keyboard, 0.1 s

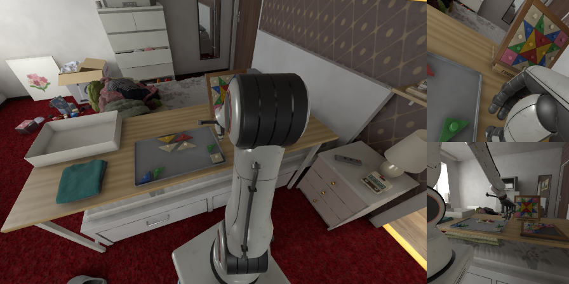R 42 638 669, 1 100 5, 3 -5 100, 22, tips 22 45 177, 34 88 178, 9 88 178, -14 57 94, -30 55 84. Base. Camera 728, 0 72 69, 100 0 0

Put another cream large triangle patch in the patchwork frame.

> a22 s1 q3
